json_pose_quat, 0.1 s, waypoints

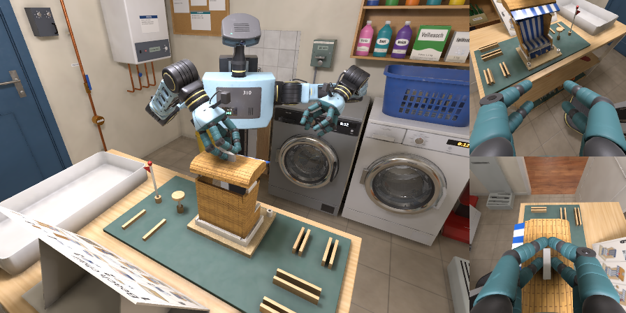R 640 -26 291, 32 55 -77, 87 -50 0, 0, tips 19 -6 130, 19 7 130, -19 11 131, -19 -14 131. L 402 251 252, 35 -66 -67, -88 -47 0, 46, tips 19 31 131, 19 -31 131, -19 -31 131, -19 31 131. Base. Camera 1202 -14 600, -87 0 -50, 0 100 0
{"right": {"position": [0.640, -0.026, 0.291], "rotation": [0.171, -0.814, -0.471, -0.293], "gripper": 0.000, "thumb": [0.019, -0.006, 0.130], "index": [0.019, 0.007, 0.130], "middle": [-0.019, 0.011, 0.131], "ring": [-0.019, -0.014, 0.131]}, "left": {"position": [0.402, 0.251, 0.252], "rotation": [0.211, 0.783, -0.470, 0.349], "gripper": 0.046, "thumb": [0.019, 0.031, 0.131], "index": [0.019, -0.031, 0.131], "middle": [-0.019, -0.031, 0.131], "ring": [-0.019, 0.031, 0.131]}, "base": [0.000, 0.000, 0.000]}

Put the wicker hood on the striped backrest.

{"right": {"position": [0.640, -0.024, 0.283], "rotation": [0.174, -0.814, -0.471, -0.292], "thumb": [0.019, -0.005, 0.130], "index": [0.019, 0.004, 0.129], "middle": [-0.019, 0.005, 0.130], "ring": [-0.019, -0.008, 0.130]}, "left": {"position": [0.402, 0.250, 0.252], "gripper": 0.045, "thumb": [0.019, 0.030, 0.131], "index": [0.019, -0.030, 0.131], "middle": [-0.019, -0.030, 0.131], "ring": [-0.019, 0.030, 0.131]}}
